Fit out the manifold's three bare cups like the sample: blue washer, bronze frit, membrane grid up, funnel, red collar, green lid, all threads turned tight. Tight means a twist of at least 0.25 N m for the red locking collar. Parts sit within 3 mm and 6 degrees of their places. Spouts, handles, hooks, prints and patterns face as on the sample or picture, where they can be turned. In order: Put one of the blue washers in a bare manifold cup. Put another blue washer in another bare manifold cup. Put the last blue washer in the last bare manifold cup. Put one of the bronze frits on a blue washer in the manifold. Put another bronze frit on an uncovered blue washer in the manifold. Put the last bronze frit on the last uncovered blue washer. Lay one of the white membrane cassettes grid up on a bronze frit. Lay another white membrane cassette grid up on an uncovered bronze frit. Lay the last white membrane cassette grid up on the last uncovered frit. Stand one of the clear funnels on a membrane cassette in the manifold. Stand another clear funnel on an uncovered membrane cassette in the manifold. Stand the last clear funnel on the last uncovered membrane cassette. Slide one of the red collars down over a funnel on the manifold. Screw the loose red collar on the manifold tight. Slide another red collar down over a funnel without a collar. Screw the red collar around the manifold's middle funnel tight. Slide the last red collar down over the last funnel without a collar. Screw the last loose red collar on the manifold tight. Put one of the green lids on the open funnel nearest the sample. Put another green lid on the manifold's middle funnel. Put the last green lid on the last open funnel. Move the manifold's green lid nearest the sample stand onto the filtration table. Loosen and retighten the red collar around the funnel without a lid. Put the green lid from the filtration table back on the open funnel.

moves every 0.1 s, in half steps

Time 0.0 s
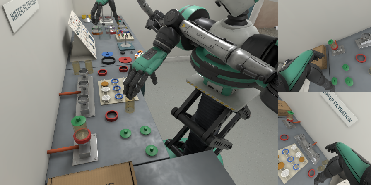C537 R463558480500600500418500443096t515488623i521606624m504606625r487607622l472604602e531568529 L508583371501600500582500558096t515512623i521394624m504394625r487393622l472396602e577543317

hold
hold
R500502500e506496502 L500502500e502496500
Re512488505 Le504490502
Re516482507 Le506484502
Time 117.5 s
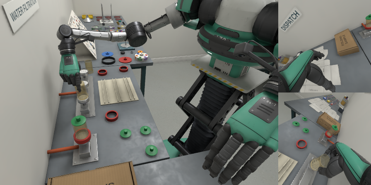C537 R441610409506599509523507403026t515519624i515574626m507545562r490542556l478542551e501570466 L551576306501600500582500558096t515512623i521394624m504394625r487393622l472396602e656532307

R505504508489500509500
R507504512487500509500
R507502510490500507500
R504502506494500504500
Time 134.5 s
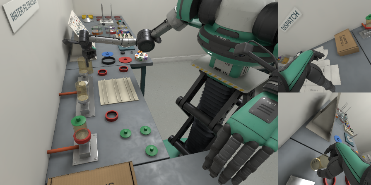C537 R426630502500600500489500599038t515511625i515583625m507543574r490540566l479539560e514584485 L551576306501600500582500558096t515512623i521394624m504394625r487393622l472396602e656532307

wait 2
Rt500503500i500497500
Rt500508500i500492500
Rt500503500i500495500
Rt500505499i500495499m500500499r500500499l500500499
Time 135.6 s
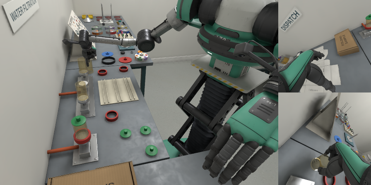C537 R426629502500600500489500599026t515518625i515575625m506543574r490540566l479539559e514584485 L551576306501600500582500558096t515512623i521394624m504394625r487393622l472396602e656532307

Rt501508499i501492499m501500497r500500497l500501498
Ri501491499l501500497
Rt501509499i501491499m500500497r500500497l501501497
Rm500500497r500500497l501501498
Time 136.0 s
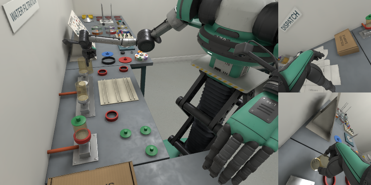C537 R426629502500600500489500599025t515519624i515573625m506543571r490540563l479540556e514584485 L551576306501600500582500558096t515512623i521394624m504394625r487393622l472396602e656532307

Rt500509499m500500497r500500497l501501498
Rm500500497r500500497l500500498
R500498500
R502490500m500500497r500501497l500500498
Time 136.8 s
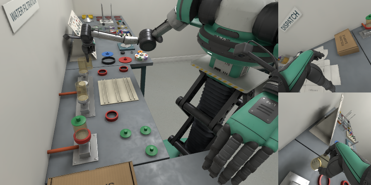C537 R426620502500600500469500595025t515519624i515573625m506543564r490541557l478541552e517584489 L551576306501600500582500558096t515512623i521394624m504394625r487393622l472396602e656532307

R503412490500424500500e536494568
R503408484500418500500
R503408478500418500500m500501499r499502499l500501499
R504412468500418498500
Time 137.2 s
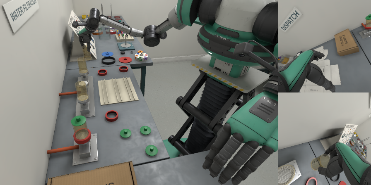C537 R426601498500600501423499563025t515519624i515573625m506545563r490543556l478542551e523582501 L551575306501600500582500558096t515512623i521394624m504394625r487393622l472396602e656531307

R505416460500418498500
R507424447500418500500
R508432437500418500500
R509446427500418500500
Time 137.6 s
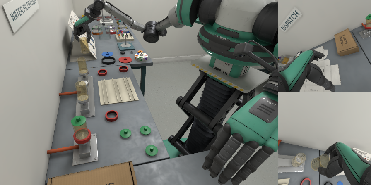C537 R428586487500600501401499511025t515519624i515573625m506545562r490543556l478542551e523579507 L551576306501600500582500558096t515512623i521394624m504394625r487393622l472396602e656531307

R509460419498418498500
R508474413498418498500
R508486409498418498500
R510498409500418498500
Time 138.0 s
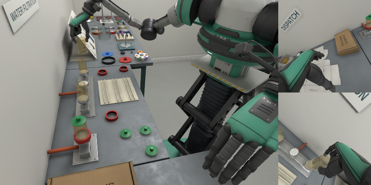C537 R430582469500600501411500455025t515519624i515573625m506545562r490543556l478542551e519575506 L551576306501600500582500558096t515512623i521394624m504394625r487393622l472396602e656531307

R510506409500418498500
R510514409498418498500
R510524411498418498500
R509540419498418498500
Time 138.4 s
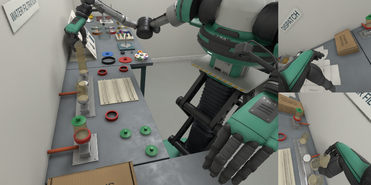C537 R433585451500600502450501413025t515519624i515573625m506545562r490543556l478542551e513572501 L551576306501600500582500558096t515512623i521394624m504394625r487393622l472396602e656531307

R507554427498420498500
R505566446498424498500
R502568464498430500500
R501558482500444500500
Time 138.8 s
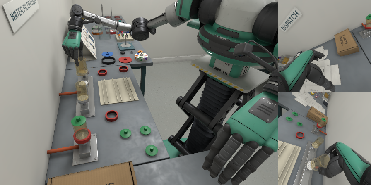C537 R434598440500600500500500400025t515519624i515573625m506545562r490543556l478542551e506570491 L551576306501600500582500558096t515512623i521394624m504394625r487393622l472396602e656531307

R501542492500460500500
R502520500500480500500
R500506500
hold
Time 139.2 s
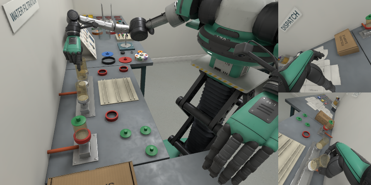C537 R434602440500600501513501401025t515519624i515573625m506545562r490543556l478542551e504569487 L551576306501600500582500558096t515512623i521394624m504394625r487393622l472396602e656531307

hold
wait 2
R500500502
hold
R500498502t502509499
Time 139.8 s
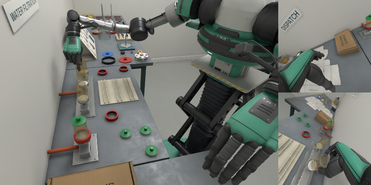C537 R434602440500600501513501401025t515519624i515573625m506545562r490543556l478542551e504569487 L551576306501600500582500558096t515512623i521394624m504394625r487393622l472396602e656531307

hold
hold
hold
R500512500504500498500
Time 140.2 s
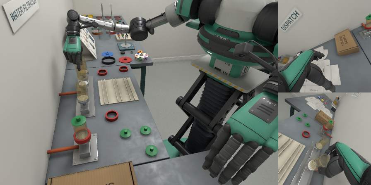C537 R434602440500600501513501401025t516519625i515574625m506545562r490543556l478542551e504569487 L551576306501600500582500558096t515512623i521394624m504394625r487393622l472396602e656531307

R500522500508500493500
R498526498509500491500
R496522496509500491500
R496518494508500493500
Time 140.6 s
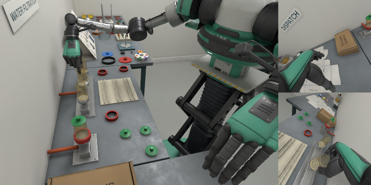C537 R433607440505600506513506401025t516519625i515574625m506545562r490543556l478542551e502568484 L551576306501600500582500558096t515512623i521394624m504394625r487393622l472396602e656531307

R498514496504500498500
R498512496
R496510496498500502500t500509498
R500508500494500506500
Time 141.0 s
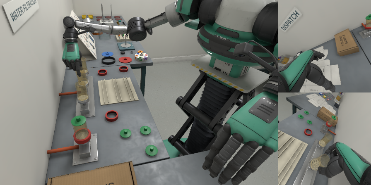C537 R433610439506599508513507401025t516519625i515574625m506545562r490543556l478542551e502568482 L551576306501600500582500558096t515512623i521394624m504394625r487393622l472396602e656531307

R506504506489500509500
R509502509489500509500
R507502510491500509500
hold
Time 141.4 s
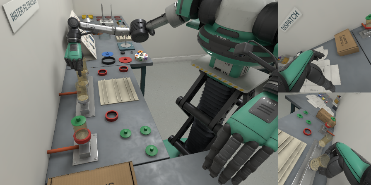C537 R434610440500600501513501401025t515519624i515574625m506545562r490543556l478542551e505571486 L551575306501600500582500558096t515512623i521394624m504394625r487393622l472396602e656531307

R502502502
hold
hold
hold
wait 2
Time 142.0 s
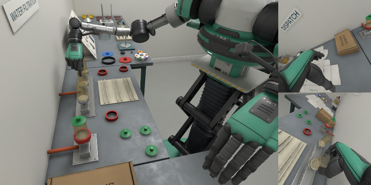C537 R434611441500600500513500401025t515519624i515574625m506545562r490543556l478542551e506572487 L551576306501600500582500558096t515512623i521394624m504394625r487393622l472396602e656531307

R502500500
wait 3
Rt500504499i501495499
Rt500499500i500499500
Ri500501500
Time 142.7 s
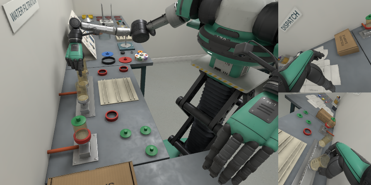C537 R434611441500600500513500401027t515517624i515574625m506545562r490543556l478542551e506572487 L551576306501600500582500558096t515512623i521394624m504394625r487393622l472396602e656531307

Rt500499500i500502500
Rt500499500i500503500
Rt500498500i500503500
Rt500497500i500504500
Rm500499505r500499502l500499501
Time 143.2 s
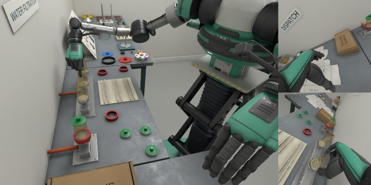C537 R434611441500600500513500401032t515515624i515579625m506545562r490543556l478542551e506572487 L551576306501600500582500558096t515512623i521394624m504394625r487393622l472396602e656531307

Rm500499506r500498506l501498505
Rm500500506r500499504l500498504
Rm500500506r501497504l501498506
Rm500500505r500499505
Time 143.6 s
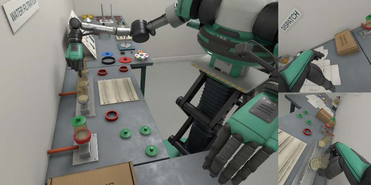C537 R434611441500600500513500401033t515514624i515580625m506544571r490540562l478539557e506572487 L551576306501600500582500558096t515512623i521394624m504394625r487393622l472396602e656531307

Rm500499504l501500504
Rr500501503
R500500500r500500502
R500494500t500494500i500506500m500500501
R500482500t500489500i500511500
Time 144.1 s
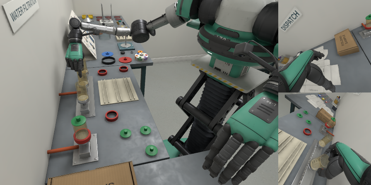C537 R434611441500600500513500401034t515513624i515581625m506543574r490540566l479539559e506572487 L551576306501600500582500558096t515512623i521394624m504394625r487393622l472396602e656531307

R502462506500510500500
R505444518500528502500
R513444545502546504500
R521462579502556504500
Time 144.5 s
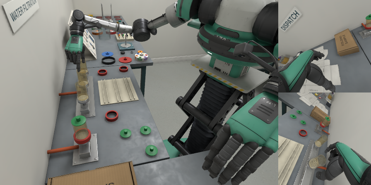C537 R435601445498600501495501400049t515503624i515590625m506543574r490540566l479539559e509572494 L551576306501600500582500558096t515512623i521394624m504394625r487393622l472396602e656531307

R527482603502560504500
R529496610502562504500e583524575
R529504608502564504500
R527512608502564504500
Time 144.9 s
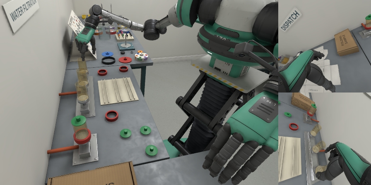C537 R440599466496600503453501412049t515503624i515590625m506543574r490540566l479539559e525577510 L551576306501600500582500558096t515512623i521394624m504394625r487393622l472396602e656532307

R527522608502564502500
R527538606502564502500
R524560595502564502500
R519582579502564502500
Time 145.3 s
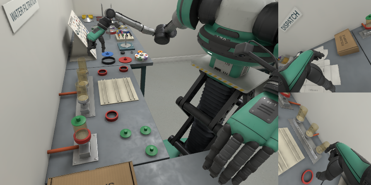C537 R445606488495600506419500441049t515503624i515590625m506543574r490540566l479539559e542585513 L551575306501600500582500558096t515512623i521394624m504394625r487393622l472396602e656532307

R514598557500562502500
R508604536500560502500
R505592518500550502500
R502570506502538502500
